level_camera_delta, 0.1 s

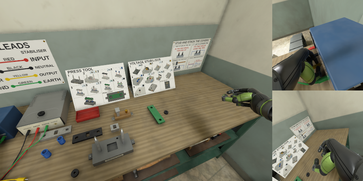R 372 285 360, -50 50 71, 82 1 57, 13, tips 17 27 106, 17 67 108, 7 43 74, -10 41 66, -22 39 60. L -775 574 305, -5 91 42, 93 -10 34, 1, tips 17 -35 107, 18 -57 108, 7 -45 63, -10 -43 56, -22 -41 51. Base. Camera 602, 0 59 81, 100 0 0

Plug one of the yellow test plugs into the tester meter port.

R500500500500500500499t500500500i500500500m500500500r500500499l500500499 L499498509500500500499t504475483i506523482m500500499r500500500l500500500 B500500500
